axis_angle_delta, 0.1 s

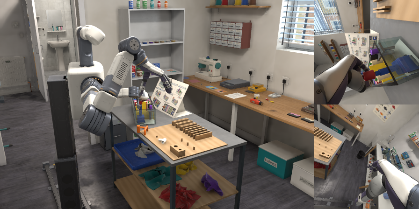R 319 -421 526, 0 0 -100, 100 0 0, 96, tips 15 -12 123, 21 106 124, 4 106 125, -13 107 122, -28 104 102. L 433 467 187, -13 81 -57, -99 -16 0, 14, tips 16 -26 124, 16 -64 125, 6 -45 63, -10 -43 56, -22 -42 51. Base. Camera 30 -1564 869, 24 91 -33, 97 -26 -1

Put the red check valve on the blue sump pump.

right position: 0.0 0.0 0.0
left position: 0.0 0.0 0.0; rotation: 0.97 0.23 0.01 0.4; gripper: 0.0; thumb: 0.2 -2.1 -0.6; index: 0.2 2.1 -0.7; middle: 0.0 0.0 0.0; ring: 0.0 0.0 0.0; little: 0.0 0.0 0.0
base: 0.0 0.0 0.0
